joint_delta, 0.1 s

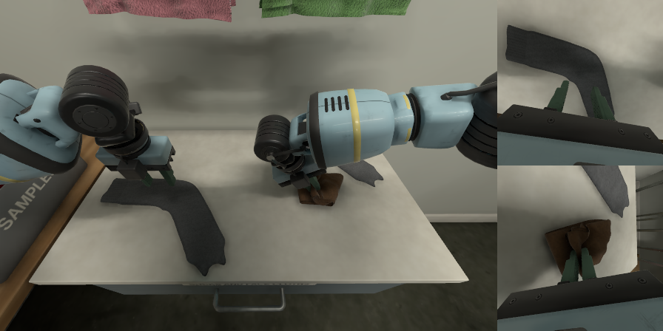R joints 132 16 -115 95 -93 102 -101, 511 -170 815, 4 -59 -81, -5 -81 59, 8. L joints 113 47 -72 119 82 -100 70, 477 200 885, 13 0 -99, 1 -100 0, 42. Torso joints 322. Base. Head 0 48. Camera 220 0 1221, 67 0 -74, 0 -100 0

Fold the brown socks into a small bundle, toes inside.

R507465476473520507495499 L502499501500501499500500 T499 B500500500
